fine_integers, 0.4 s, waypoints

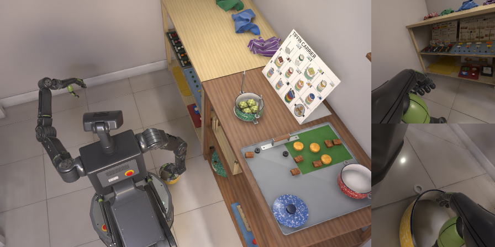R 202 -329 30, 1 -1 -100, 90 44 0, 96, tips 12 -7 122, 21 116 118, 4 112 120, -12 117 116, -27 113 96. L 605 39 722, -23 -39 -89, -60 78 -19, 60, tips 15 -9 125, 21 -85 125, 4 -84 125, -12 -85 122, -27 -87 109. Base. Camera -1005 -6 2286, 56 -22 -80, -41 -91 -4
20213,-32911,2954,16531,26547,-82,9600,1235,-684,12234,2066,11554,11815,433,11173,12019,-1229,11692,11551,-2691,11281,9598,60520,3906,72201,8306,-26246,4440,6035,1510,-929,12452,2094,-8485,12544,412,-8442,12540,-1240,-8513,12162,-2721,-8657,10944,0,0,0

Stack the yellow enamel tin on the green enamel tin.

20085,-32985,3448,16573,26603,-174,9600,1502,-2301,11649,2069,11613,11796,423,11735,11837,-1301,11929,11399,-2785,11609,9306,60528,3905,72189,8302,-26238,4451,6037,1485,-929,12448,2091,-8524,12514,407,-8464,12535,-1245,-8552,12163,-2716,-8642,10948,1,10,3
